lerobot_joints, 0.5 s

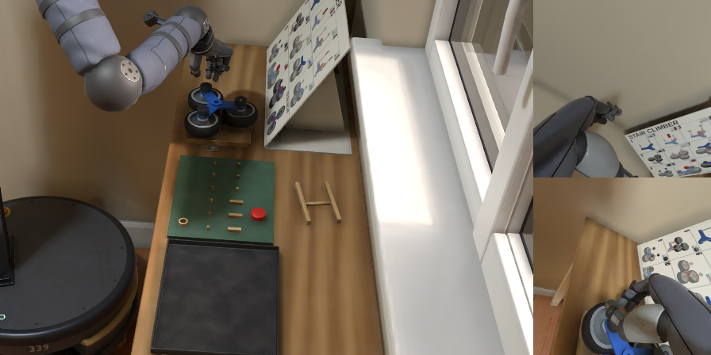R joints 29 47 -63 114 41 -49 9, 422 -106 847, 0 0 -100, 62 79 0, 5, tips 40 57 113, 21 77 125, 4 78 125, -10 43 56, -22 42 51. L joints 87 -7 -36 71 26 -115 41, 610 -23 1313, 0 0 -100, -100 0 0, 96, tips 15 12 123, 21 -106 124, 4 -106 125, -13 -107 122, -28 -104 102. Torso joints 782. Camera 110 -1605 1815, 24 74 -63, 97 -24 8
{"right_j1.pos": 29.3, "right_j2.pos": 46.6, "right_j3.pos": -62.7, "right_j4.pos": 113.6, "right_j5.pos": 41.5, "right_j6.pos": -49.4, "right_j7.pos": 8.6, "right_grip.pos": 6, "right_thumb_x.pos": 39.9, "right_thumb_y.pos": 57.3, "right_thumb_z.pos": 113.1, "right_index_x.pos": 21.1, "right_index_y.pos": 77.5, "right_index_z.pos": 125.3, "right_middle_x.pos": 3.9, "right_middle_y.pos": 77.9, "right_middle_z.pos": 125.4, "right_ring_x.pos": -9.8, "right_ring_y.pos": 42.7, "right_ring_z.pos": 55.9, "right_little_x.pos": -22.1, "right_little_y.pos": 42.1, "right_little_z.pos": 50.7, "left_j1.pos": 87.1, "left_j2.pos": -6.6, "left_j3.pos": -36.5, "left_j4.pos": 71.4, "left_j5.pos": 25.9, "left_j6.pos": -115.1, "left_j7.pos": 41.2, "left_grip.pos": 100, "left_thumb_x.pos": 15.0, "left_thumb_y.pos": 12.0, "left_thumb_z.pos": 123.1, "left_index_x.pos": 21.1, "left_index_y.pos": -105.7, "left_index_z.pos": 124.2, "left_middle_x.pos": 4.0, "left_middle_y.pos": -106.2, "left_middle_z.pos": 125.3, "left_ring_x.pos": -12.5, "left_ring_y.pos": -106.9, "left_ring_z.pos": 121.5, "left_little_x.pos": -28.1, "left_little_y.pos": -104.4, "left_little_z.pos": 102.2, "t1.pos": 782.3}

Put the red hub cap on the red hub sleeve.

{"right_j1.pos": 30.3, "right_j2.pos": 47.3, "right_j3.pos": -62.0, "right_j4.pos": 115.6, "right_j5.pos": 42.5, "right_j6.pos": -51.2, "right_j7.pos": 9.2, "right_grip.pos": 5, "right_thumb_x.pos": 39.4, "right_thumb_y.pos": 57.3, "right_thumb_z.pos": 112.8, "right_index_x.pos": 21.1, "right_index_y.pos": 77.3, "right_index_z.pos": 125.3, "right_middle_x.pos": 3.8, "right_middle_y.pos": 77.9, "right_middle_z.pos": 125.5, "right_ring_x.pos": -9.9, "right_ring_y.pos": 42.2, "right_ring_z.pos": 56.2, "right_little_x.pos": -21.6, "right_little_y.pos": 41.4, "right_little_z.pos": 50.8, "left_j1.pos": 87.1, "left_j2.pos": -6.6, "left_j3.pos": -36.5, "left_j4.pos": 71.4, "left_j5.pos": 25.9, "left_j6.pos": -115.1, "left_j7.pos": 41.2, "left_grip.pos": 100, "left_thumb_x.pos": 15.0, "left_thumb_y.pos": 12.0, "left_thumb_z.pos": 123.1, "left_index_x.pos": 21.1, "left_index_y.pos": -105.7, "left_index_z.pos": 124.2, "left_middle_x.pos": 4.0, "left_middle_y.pos": -106.2, "left_middle_z.pos": 125.3, "left_ring_x.pos": -12.5, "left_ring_y.pos": -106.9, "left_ring_z.pos": 121.5, "left_little_x.pos": -28.1, "left_little_y.pos": -104.4, "left_little_z.pos": 102.2, "t1.pos": 782.3}
